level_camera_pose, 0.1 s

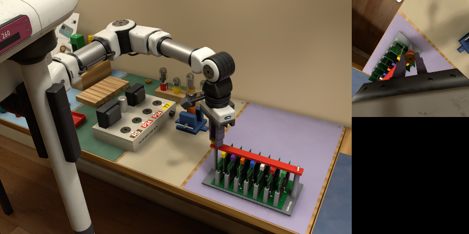R 88 625 826, 0 100 0, -40 0 92, 25. Base. Camera 751, -2 55 83, 100 4 0
R522656456500600500460500592025 B500500500

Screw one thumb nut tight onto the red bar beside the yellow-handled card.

R522656456500600500516500599000
